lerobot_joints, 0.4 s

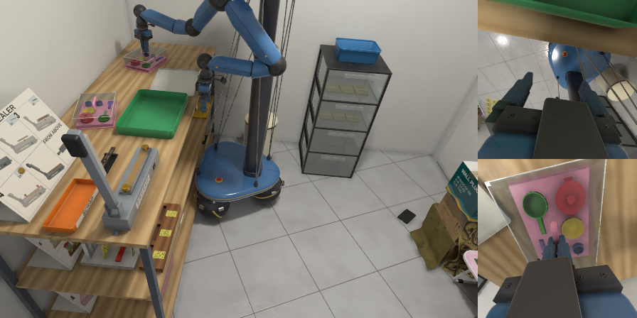R joints 8 32 74 0 -105 -83, 613 -289 90, 0 0 -100, 97 -26 0, 9. L joints 0 -49 143 0 -94 0, 150 216 51, 0 0 -100, 0 -100 0, 94. Torso joints 691. Base. Camera -105 1597 890, 4 -76 -65, -99 -10 6
{"right_j1.pos": 8.0, "right_j2.pos": 31.6, "right_j3.pos": 73.6, "right_j4.pos": 0.2, "right_j5.pos": -105.3, "right_j6.pos": -83.1, "right_grip.pos": 9, "left_j1.pos": -0.1, "left_j2.pos": -49.1, "left_j3.pos": 143.1, "left_j4.pos": 0.0, "left_j5.pos": -94.0, "left_j6.pos": 0.1, "left_grip.pos": 100, "t1.pos": 690.9, "forward.pos": 0.0, "left.pos": 0.0, "turn_left.pos": 0.0}

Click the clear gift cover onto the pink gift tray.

{"right_j1.pos": 7.9, "right_j2.pos": 31.4, "right_j3.pos": 72.0, "right_j4.pos": 0.2, "right_j5.pos": -103.4, "right_j6.pos": -83.1, "right_grip.pos": 0, "left_j1.pos": 0.0, "left_j2.pos": -49.1, "left_j3.pos": 143.1, "left_j4.pos": 0.0, "left_j5.pos": -94.0, "left_j6.pos": 0.0, "left_grip.pos": 100, "t1.pos": 691.0, "forward.pos": -0.1, "left.pos": 0.1, "turn_left.pos": 0.0}
